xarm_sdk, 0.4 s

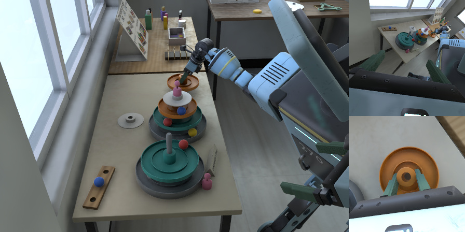R 143 -836 845, 35 -35 -87, -71 -71 0, 43. L 414 151 1212, 13 -85 -52, -94 -27 20, 110. Base. Camera 828 431 1649, -36 -73 -58, -89 46 -1
right.set_servo_cartesian([143.4, -835.9, 844.8, -179.9, -29.6, -45.0])
right.set_gripper_position(330)
left.set_servo_cartesian([413.8, 151.1, 1211.8, 159.1, -56.5, -56.4])
left.set_gripper_position(850)
base.move(0.0, 0.0, 0.0)

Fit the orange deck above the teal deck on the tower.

right.set_servo_cartesian([203.1, -816.5, 919.3, -179.9, -29.7, -39.4])
right.set_gripper_position(253)
left.set_servo_cartesian([413.8, 151.2, 1211.4, 159.1, -56.5, -56.4])
base.move(-0.1, 0.2, 0.0)
